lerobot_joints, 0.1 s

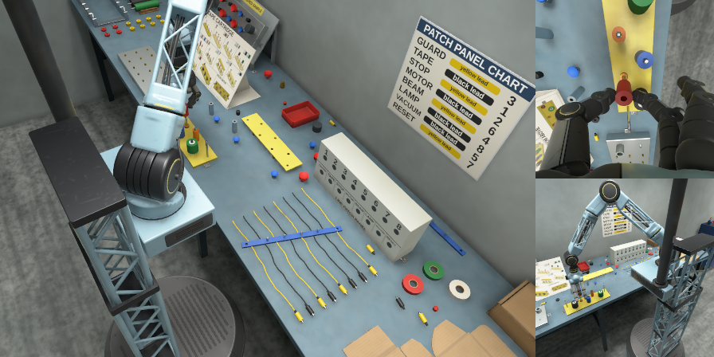R joints -39 46 24 106 -31 34 -87, 404 547 132, -1 0 -100, -98 18 1, 23, tips 0 -26 176, 30 94 176, 0 21 178, -30 102 174. Torso joints 673. Base. Camera -128 -698 1228, 41 51 -76, 82 -57 6
{"j1.pos": -39.4, "j2.pos": 46.4, "j3.pos": 24.0, "j4.pos": 105.9, "j5.pos": -30.8, "j6.pos": 34.4, "j7.pos": -86.8, "grip.pos": 15, "thumb_x.pos": 0.0, "thumb_y.pos": -25.7, "thumb_z.pos": 175.6, "index_x.pos": 30.3, "index_y.pos": 94.1, "index_z.pos": 175.9, "middle_x.pos": 0.0, "middle_y.pos": 20.6, "middle_z.pos": 178.0, "ring_x.pos": -30.3, "ring_y.pos": 102.0, "ring_z.pos": 174.0, "t1.pos": 673.4, "forward.pos": 0.0, "left.pos": 0.0, "turn_left.pos": 0.0}

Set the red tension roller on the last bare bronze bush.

{"j1.pos": -39.9, "j2.pos": 47.4, "j3.pos": 23.4, "j4.pos": 105.7, "j5.pos": -31.4, "j6.pos": 33.5, "j7.pos": -86.4, "grip.pos": 5, "thumb_x.pos": 0.0, "thumb_y.pos": -16.5, "thumb_z.pos": 173.0, "index_x.pos": 30.3, "index_y.pos": 94.2, "index_z.pos": 175.9, "middle_x.pos": 0.0, "middle_y.pos": 5.8, "middle_z.pos": 173.0, "ring_x.pos": -30.3, "ring_y.pos": 107.8, "ring_z.pos": 169.4, "t1.pos": 673.4, "forward.pos": 0.2, "left.pos": 0.0, "turn_left.pos": 0.0}
